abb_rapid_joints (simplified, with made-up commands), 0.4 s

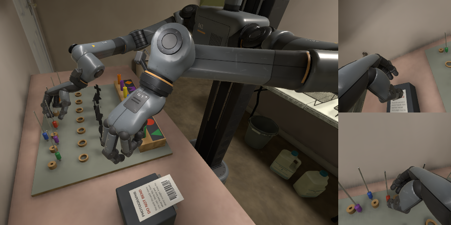R joints 58 28 -47 67 -152 54 -88, 746 -2 887, 30 50 -81, 85 -52 0, 25, tips 17 26 124, 25 67 125, 6 68 124, -13 40 67. L joints 47 95 -47 124 60 -71 75, 568 352 1023, 0 0 -100, -92 -40 0, 35, tips 17 -21 124, 26 -73 125, 6 -72 125, -13 -40 66. Torso joints 625. Base. Camera 621 606 1315, -40 -69 -60, -90 43 10
T_ROB_R: MoveAbsJ [57.5,28.3,-46.5,66.8,-151.8,53.6,-87.9], v10, fine, tool0;
T_ROB_R: g_MoveTo 24.5;
T_ROB_R: Set_thumb [17.0,26.3,123.6];
T_ROB_R: Set_index [25.3,67.2,124.9];
T_ROB_R: Set_middle [5.6,67.5,124.5];
T_ROB_R: Set_ring [-13.1,40.5,66.8];
T_ROB_L: MoveAbsJ [46.8,95.1,-46.9,124.3,60.1,-70.7,74.7], v10, fine, tool0;
T_ROB_L: g_MoveTo 35.0;
T_ROB_L: Set_thumb [16.6,-20.9,123.6];
T_ROB_L: Set_index [25.8,-72.5,125.1];
T_ROB_L: Set_middle [5.6,-72.3,124.6];
T_ROB_L: Set_ring [-13.1,-40.3,66.3];
Set_torso [624.6];
Set_base [0.0,0.0,0.0];

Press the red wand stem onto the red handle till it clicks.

T_ROB_R: MoveAbsJ [58.6,26.5,-48.7,63.1,-152.2,51.3,-86.7], v40, fine, tool0;
T_ROB_R: g_MoveTo 24.3;
T_ROB_R: Set_thumb [17.0,26.1,123.6];
T_ROB_R: Set_index [25.3,67.7,125.2];
T_ROB_R: Set_middle [5.6,67.1,125.0];
T_ROB_R: Set_ring [-13.2,40.6,67.2];
T_ROB_L: MoveAbsJ [46.7,95.1,-46.9,124.3,60.0,-70.6,74.8], v10, fine, tool0;
T_ROB_L: g_MoveTo 35.2;
T_ROB_L: Set_thumb [16.5,-20.4,123.6];
T_ROB_L: Set_index [25.7,-72.6,125.0];
T_ROB_L: Set_middle [5.6,-72.2,124.5];
T_ROB_L: Set_ring [-13.2,-39.8,66.3];
Set_torso [625.9];
